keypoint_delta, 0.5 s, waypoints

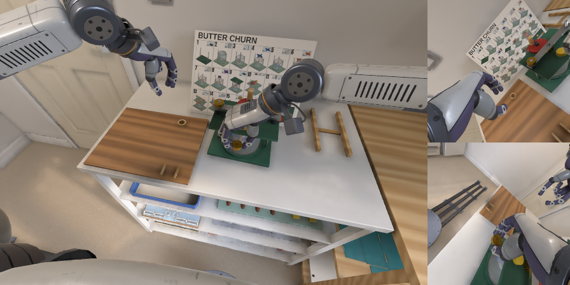R 63 395 319, 0 100 0, -99 0 15, 22, tips 15 28 124, 24 65 125, 6 65 125, -10 43 56, -22 42 51. L -135 300 445, 0 100 0, -51 0 -86, 30, tips 15 -24 124, 24 -69 125, 6 -70 126, -10 -40 66, -21 -39 59. Base. Head 12 51. Camera 531, 0 77 64, 100 0 0

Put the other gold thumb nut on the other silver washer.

R586427565483500515515499482t502514496i499492498m500495498r500500500l500500500 L500500500502501503498501495t501499500i500500500m500500500r500500499l500500500 B500500500
